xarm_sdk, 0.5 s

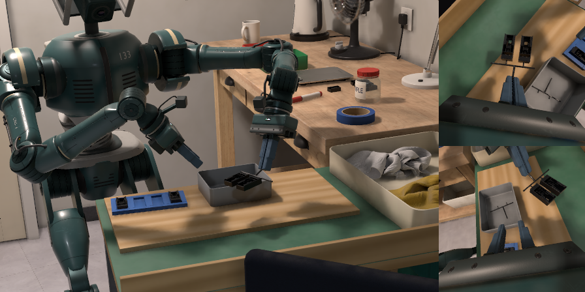R 496 103 933, 12 65 -75, 99 -17 0, 27. L 584 246 919, 29 -42 -86, -94 -31 -17, 3. Base. Camera 2033 -489 1539, -87 37 -33, 41 91 -5
right.set_servo_cartesian([495.8, 102.9, 932.7, 179.7, -41.4, 80.4])
right.set_gripper_position(210)
left.set_servo_cartesian([583.8, 246.4, 919.1, -169.1, -28.9, -77.1])
left.set_gripper_position(22)
base.move(0.0, 0.0, 0.0)

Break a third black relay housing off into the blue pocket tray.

right.set_servo_cartesian([505.2, 35.4, 921.6, 179.9, -43.0, 73.9])
left.set_servo_cartesian([600.2, 153.2, 906.0, -168.5, -29.2, -98.0])
left.set_gripper_position(0)
